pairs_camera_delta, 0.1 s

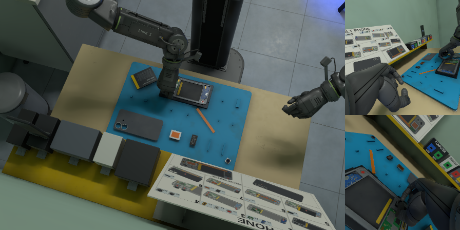R -2 -83 1120, 3 33 94, -29 91 -30, 0, tips 14 29 91, 16 47 92, 6 36 58, -8 34 51, -18 34 46. L 351 -29 976, -45 14 88, 67 -59 44, 5, tips 14 -27 91, 15 -52 91, 5 -37 62, -9 -34 55, -18 -33 50. Base. Camera 1068, -3 -32 -95

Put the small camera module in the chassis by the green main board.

R: position x=+1 y=+0 z=+2 rotation rx=-1.9 ry=+1.0 rz=+0.8 thumb thumb_x=+1 thumb_y=+4 thumb_z=-2 index index_x=+0 index_y=-3 index_z=-2 middle middle_x=+0 middle_y=+0 middle_z=+0 ring ring_x=+0 ring_y=+0 ring_z=+0 little little_x=+0 little_y=+0 little_z=+0 | L: position x=+0 y=+0 z=+0 grip=-1 thumb thumb_x=+0 thumb_y=+0 thumb_z=-1 index index_x=+0 index_y=+0 index_z=+0 middle middle_x=+0 middle_y=+0 middle_z=+0 ring ring_x=+0 ring_y=+0 ring_z=+0 little little_x=+0 little_y=+0 little_z=+0 | base forward=+0 left=+0 turn_left=+0.0
